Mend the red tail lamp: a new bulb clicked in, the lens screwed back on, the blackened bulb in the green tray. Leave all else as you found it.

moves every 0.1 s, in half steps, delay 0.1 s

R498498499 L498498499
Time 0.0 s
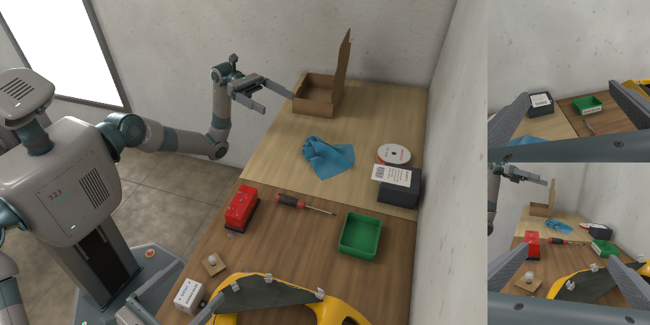C542 R459674346562513577578496437128e357725295 L514649479570507429430487430128e447726527

R497494501 L497492501
R497480501e502482501 L497480501e500482500
R496462500e502464501 L496460500e500464500
R496442500e503446499 L496442500e502446501
R496432498e504438497 L496430498e505436503
R498430499e505436498 L496428498e507434504
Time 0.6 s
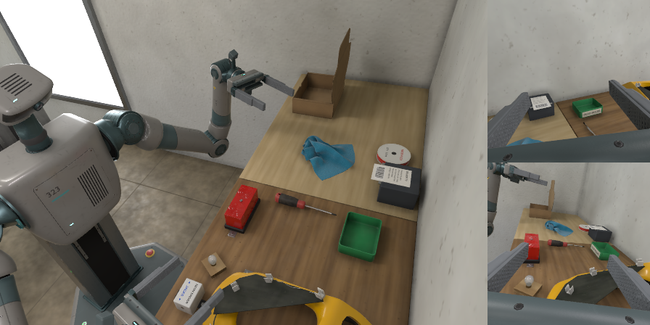C542 R459669346562513577578496437128e357719295 L514644479570507429430487430128e447719528

R498434499e503438499 L498434499e504438502
R498438499e502440501 L498438499e500442500
R496444500e498444504 L496444500e497446496
R496456500e496452504 L496456500e493458492
L496472500
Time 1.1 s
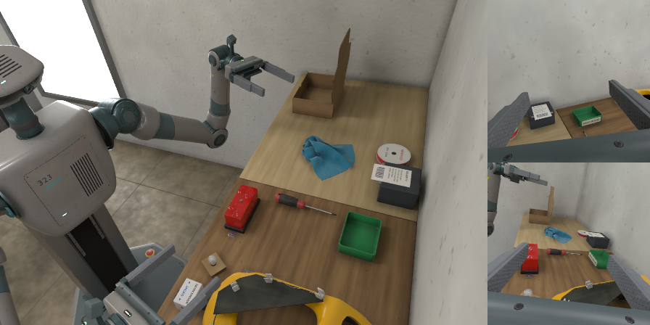C542 R459656346562513577578496437128e357707295 L514632479570507429430487430128e447708528

hold
R498496499
hold
hold
hold
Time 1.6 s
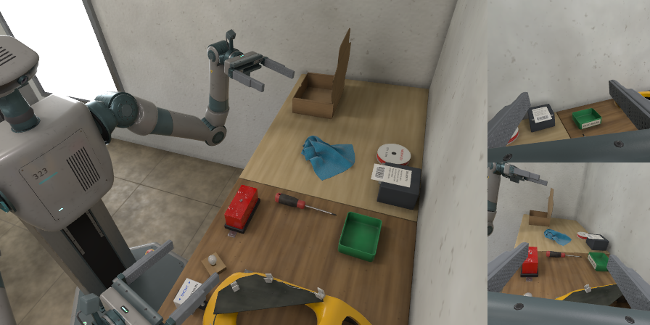C542 R459654346562513577578496437128e357705295 L514630479570507429430487430128e447706527

B500502500
B498509501
B495521502
B491535503
B489547503
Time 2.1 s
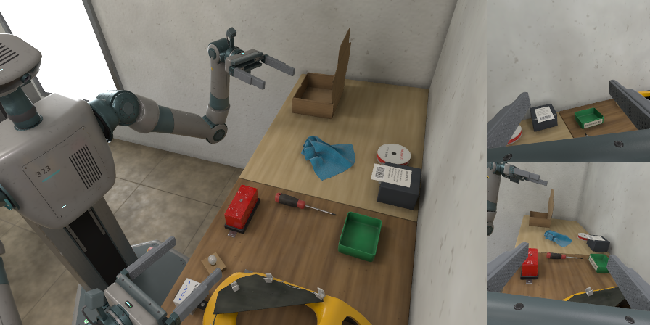C542 R461654352562513577578496438128e360705303 L516629486570507429430487430128e449706535

B486556504
B485562505
B484564506
B485563505
B486558505
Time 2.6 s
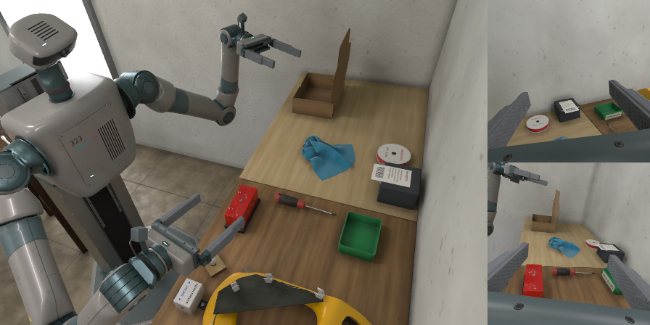C542 R474654386561513578579496439128e373705333 L526630521571507430431487429128e457706567

B488551504
B490541504
B493529502
B496515501
hold
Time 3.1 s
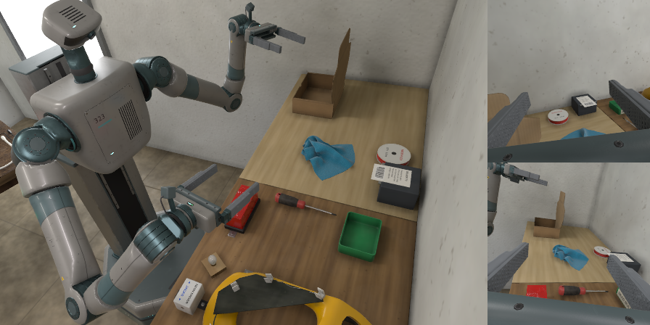C542 R481654407560513579580496440128e380705352 L532630542572507431432486428128e463706587

hold
hold
hold
hold
hold
